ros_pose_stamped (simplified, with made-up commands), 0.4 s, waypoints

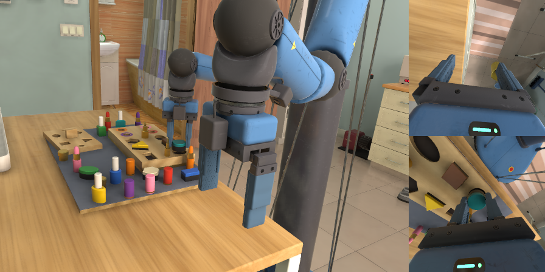R 320 -98 73, -1 0 -100, -84 55 1, 40. L 505 385 185, 0 0 -100, 0 100 0, 94. Base. Camera 761 705 409, -52 -79 -32, -85 53 7
right_pose: {position: {x: 0.3196, y: -0.0980, z: 0.0730}, orientation: {x: 0.476, y: -0.880, z: -0.003, w: 0.002}}
right_gripper: {position: 0.0395}
left_pose: {position: {x: 0.5045, y: 0.3847, z: 0.1853}, orientation: {x: 0.000, y: 1.000, z: 0.000, w: 0.001}}
left_gripper: {position: 0.0940}
base: {forward: 0.0000, left: 0.0000, turn_left: 0.000}

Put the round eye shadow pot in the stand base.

right_pose: {position: {x: 0.3195, y: -0.0979, z: 0.0633}, orientation: {x: 0.476, y: -0.880, z: 0.000, w: -0.001}}
right_gripper: {position: 0.0372}
left_pose: {position: {x: 0.5047, y: 0.3847, z: 0.1853}, orientation: {x: 0.000, y: 1.000, z: 0.001, w: 0.001}}
base: {forward: 0.0001, left: 0.0001, turn_left: 0.000}
